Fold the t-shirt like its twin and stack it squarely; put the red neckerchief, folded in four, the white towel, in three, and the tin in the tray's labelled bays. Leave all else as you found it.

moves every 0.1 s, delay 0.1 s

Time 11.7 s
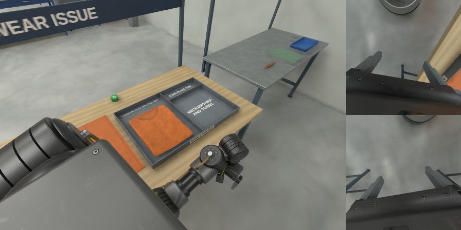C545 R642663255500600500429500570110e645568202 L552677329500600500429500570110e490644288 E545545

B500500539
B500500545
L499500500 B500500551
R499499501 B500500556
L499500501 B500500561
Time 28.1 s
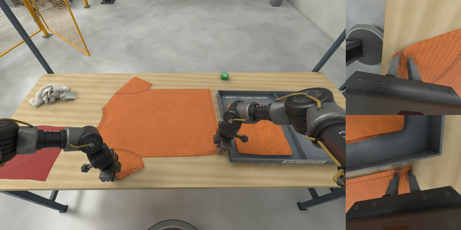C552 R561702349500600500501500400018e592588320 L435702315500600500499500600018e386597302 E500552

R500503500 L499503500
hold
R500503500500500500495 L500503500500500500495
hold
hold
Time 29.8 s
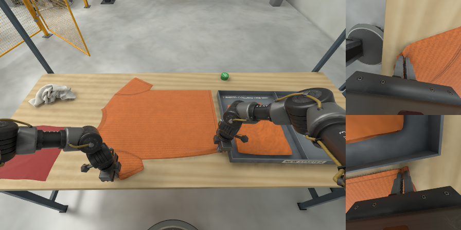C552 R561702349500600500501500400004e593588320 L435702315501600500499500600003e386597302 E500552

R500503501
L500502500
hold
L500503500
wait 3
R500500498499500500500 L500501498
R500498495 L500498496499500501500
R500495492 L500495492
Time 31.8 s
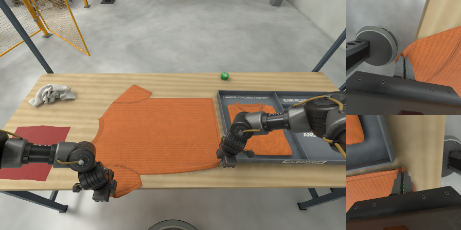C552 R561699327500600500501500400004e604587315 L435699293500600500499500600002e380600294 E500552

R500500477 L501500477
R500499477 L501499478e499503496
R500499477 L500500477
R500500479 L501499479
R500500482 L500500482
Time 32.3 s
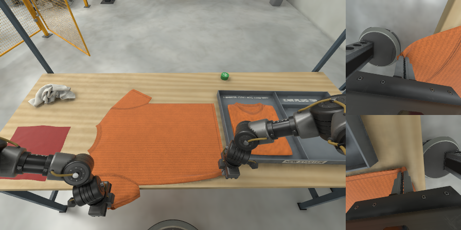C552 R561699314500600500501500400004e608588313 L435699281500600500499500600002e379602291 E500552

R500500487 L500500487
R500500491 L500500491
hold
L500500499
R500500500
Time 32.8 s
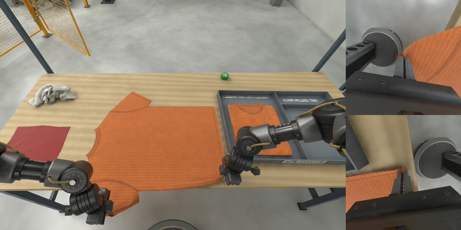C552 R561699311500600500501500400004e609589312 L435699277500600499499501600002e378603290 E500552

hold
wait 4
R500498500 L500495501
R500496501 L500490503
R500494502 L500485505
R500492502 L500481506
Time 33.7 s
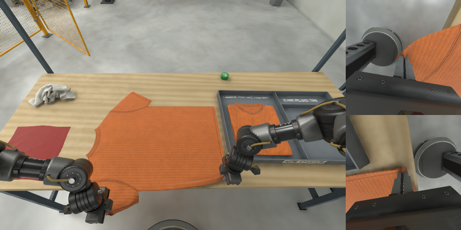C552 R561698311500600500501500400004e609588312 L436695279500600500499500600002e378601291 E500552

R501490503 L499476510
R501489503 L499473513500500501500
R500489505 L500472515
R500489506 L501473517e504478519
R500490506 L500474519500500500500e502476516
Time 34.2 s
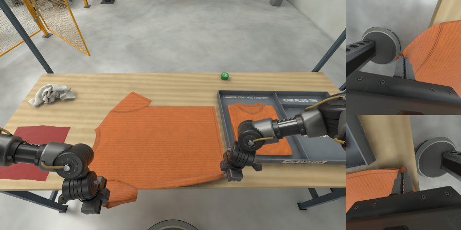C552 R561691314500600500501500400004e610584313 L435680287500600500499500600002e379592299 E500552

R500490506 L500476521e503472517
R500491508 L500478523e503470517
R500491508 L500479525e502472514
R500493508 L500481526e500477509
R500493509 L500482528e499479507
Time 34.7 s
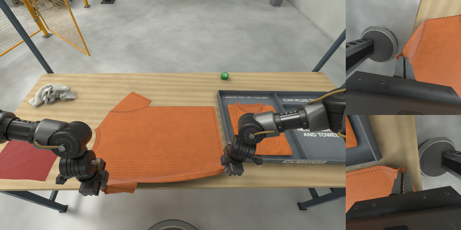C552 R561687317500600500501500400004e610580315 L435670298500600500499500600002e380578306 E500552

R500494509 L499484528
R500494509 L499486529
R500495509 L499489530
R500496510 L500490531
R500497511 L500492532
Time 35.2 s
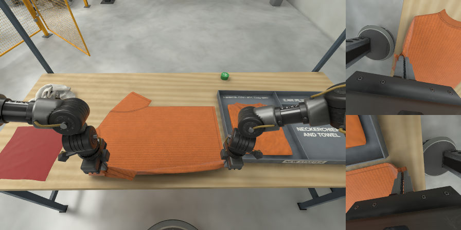C552 R561685322500600500501500400004e610578316 L435663313500600500499500600002e380570308 E500552

R500498511e495495504 L500494533
R500499511 L500498532
R500500511 L500500532
R500500510 L500501533
R501501510 L499502532e509496507
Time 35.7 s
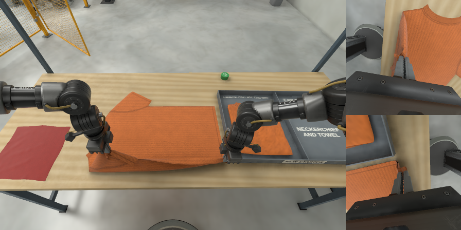C552 R561684328500600500501500400004e608576317 L435662330500600500499500600002e384568312 E500552

R501502510 L499505532e512498508
R500503510 L500508531e513501508
R500504510 L500511530
R500505510 L499512530
R499506509 L499514529
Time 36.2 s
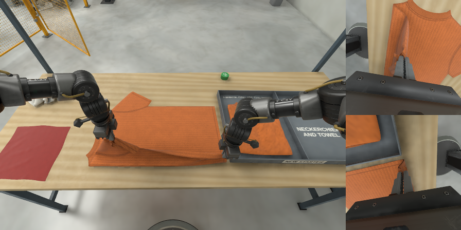C552 R561686334500600500501500400004e606577318 L434667348500600499499501600002e391569316 E500552

R499507508 L499516528
R500507508 L500518526
R501508508 L500520525
R501509508 L500521524
R500509507 L500523523
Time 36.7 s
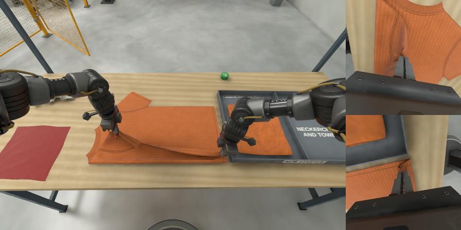C552 R561690338500600500501500400004e603580319 L434676360500600499499501600002e402575320 E500552

R500509506 L499525521
R500510505 L499526518
R500511505 L499527516
R500511505 L500528514
R500510504 L500526512
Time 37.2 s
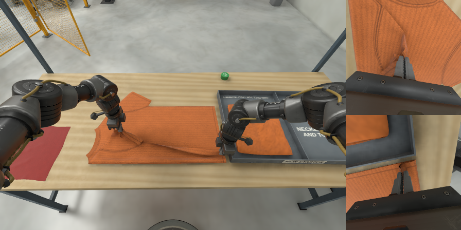C552 R561695341500600500501500400004e600584319 L434690370500600499499501600002e419586321 E500552

R500509502 L500523509
R501507501 L499518506e535520494
R501505501 L500512504e529517494
L500505503e518510496
Le507504498
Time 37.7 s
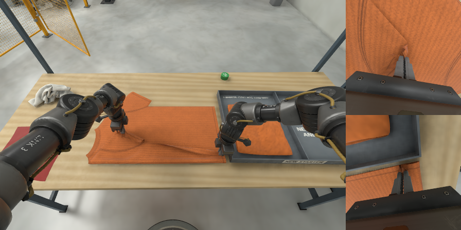C552 R561699342500600500501500400004e598586318 L434699373500600500499500600002e435596319 E500552

hold
hold
hold
R500500500
R500500500500499500510 L500500500500500500510
R500500501500499499504 L500500501500500500506
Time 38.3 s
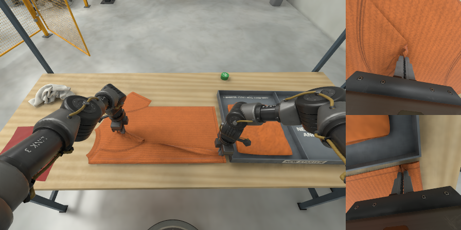C552 R561699342500600500502500400014e598586318 L434699373500600500499500600009e436596319 E500552

R500500502500500499510 L500500501500500500518
R500500503 L500500501
R500500503500500500525 L500500501500500500521
R500500503 L500500502
R500500503500500500507 L500500502500500500507
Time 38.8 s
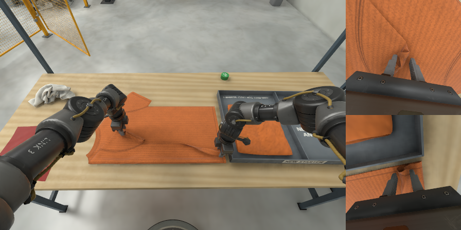C552 R561699343500600500502500400033e597586319 L434699374500600500499500600033e438597318 E500552

R500500503 L500500501
R500500503 L500500501
hold
hold
hold
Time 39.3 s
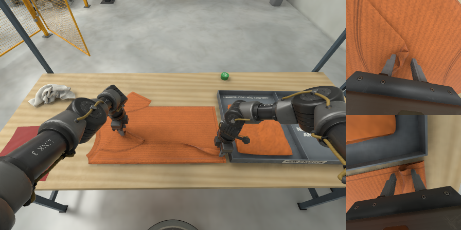C552 R561699344501600500502500400040e596586319 L434699374500600500499500600040e438597318 E500552

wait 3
R500500501 L500501502502500500500e494497502
R500501503 L501501504504500500500
R500502506 L502501507506500500500
R499503509500500501500 L502501510507500499500
R499502514 L501500515508500500500
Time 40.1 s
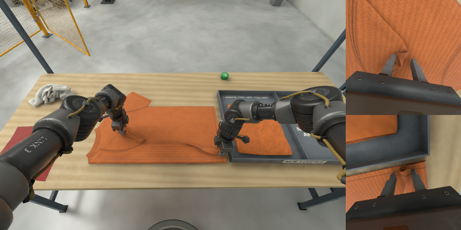C552 R561700347500600500502500400040e594587319 L434699377500600507499493600040e433595319 E500552

R499501518 L501499518509500500500
R500500520 L501498519509500500500
R500500521 L499498520509500500500
R500500521 L500499520509500500500
R500500521 L500499520509500500500
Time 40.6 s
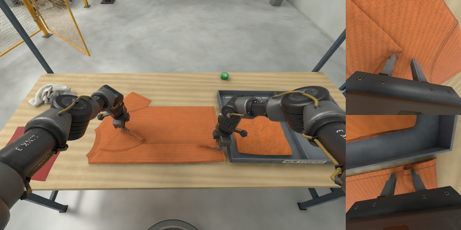C552 R560700356499600499502499400040e587588321 L434698386500598521499479598040e431596319 E500552

R500499521 L500498519509500500500
R500497520 L500496518508500500500
R500493516 L499493515506500500500
R500488512 L500489512
R499483510 L499484509
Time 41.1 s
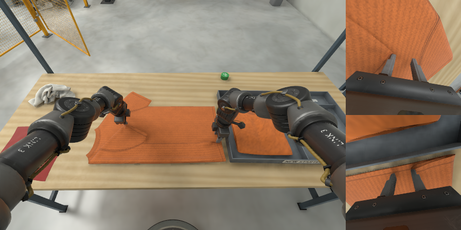C552 R561698365500600499502499400040e579588322 L434696394500594534499466594040e432596319 E500552

R500481507e503483506 L501482506501500500500
R501480506 L499481505
R500480506 L499482505
R499482505 L500484505
R500485504 L500486504
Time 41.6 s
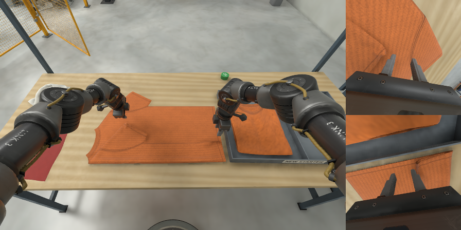C552 R561687369500600500502500400040e581580325 L434686398500594535498465594040e426588322 E500552

R500489503 L501489503
R500492502 L501493502
R500495501 L500496501
hold
hold
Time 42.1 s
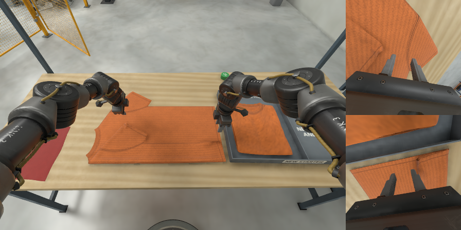C552 R560684370500600500502500400040e582577325 L434683399500594535499465594040e424586323 E500552

hold
B500500503
B500500511
R500500500 B500500523
R498500500 L497500499 B500500535
